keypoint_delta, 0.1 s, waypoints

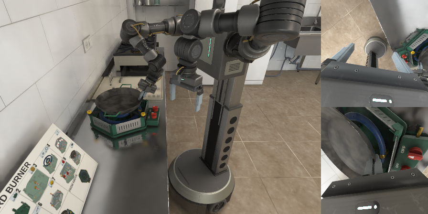R -134 648 1099, -49 87 -10, 86 50 14, 3. L 90 407 659, 0 100 0, -73 0 69, 110. Base. Camera 790, -1 54 84, 100 1 0

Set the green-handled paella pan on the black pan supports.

R503510501496497500488494498 L501499500500499501498501500 B500500500
